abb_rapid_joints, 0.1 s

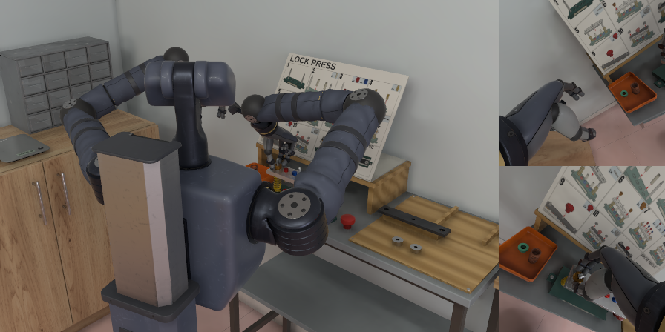R joints 116 9 -104 98 -102 87 -75, 527 26 913, 0 0 -100, 95 -30 0, 22, tips 16 28 124, 24 65 125, 5 65 126, -10 43 56, -22 42 51. L joints 104 58 -78 98 86 -78 24, 573 274 1001, 0 0 -100, -96 29 0, 73, tips 15 -3 124, 24 -91 126, 6 -91 125, -10 -40 66, -22 -39 59. Torso joints 525. Base. Camera -777 -562 1561, 81 42 -42, 46 -89 -1
T_ROB_R: MoveAbsJ [115.8,9.0,-103.9,97.8,-101.9,86.7,-74.7], vmax, fine, tool0;
T_ROB_R: g_MoveTo 22.1;
T_ROB_R: Set_thumb [15.8,27.7,123.9];
T_ROB_R: Set_index [24.1,64.9,125.3];
T_ROB_R: Set_middle [5.5,64.7,125.5];
T_ROB_R: Set_ring [-10.0,43.0,55.8];
T_ROB_R: Set_little [-21.8,41.5,51.2];
T_ROB_L: MoveAbsJ [104.0,58.4,-78.3,97.5,86.3,-78.3,23.5], vmax, fine, tool0;
T_ROB_L: g_MoveTo 73.5;
T_ROB_L: Set_thumb [15.2,-2.6,124.3];
T_ROB_L: Set_index [23.6,-91.3,125.6];
T_ROB_L: Set_middle [5.8,-90.8,125.5];
T_ROB_L: Set_ring [-9.9,-40.0,65.8];
T_ROB_L: Set_little [-21.6,-39.0,59.1];
Set_torso [525.1];
Set_base [0.0,0.0,0.0];

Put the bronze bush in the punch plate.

T_ROB_R: MoveAbsJ [117.2,9.4,-102.6,97.1,-100.4,87.7,-76.3], vmax, fine, tool0;
T_ROB_R: g_MoveTo 44.9;
T_ROB_R: Set_thumb [15.8,12.7,123.9];
T_ROB_R: Set_index [24.1,79.9,125.3];
T_ROB_R: Set_middle [5.5,80.7,125.5];
T_ROB_R: Set_ring [-10.0,41.0,59.8];
T_ROB_R: Set_little [-21.2,40.7,51.9];
T_ROB_L: g_MoveTo 73.6;
T_ROB_L: Set_thumb [15.3,-2.2,124.4];
T_ROB_L: Set_index [23.5,-91.1,125.7];
T_ROB_L: Set_middle [5.8,-90.6,125.5];
T_ROB_L: Set_ring [-9.9,-39.9,65.8];
T_ROB_L: Set_little [-21.4,-39.0,59.1];
Set_base [0.1,0.0,0.0];
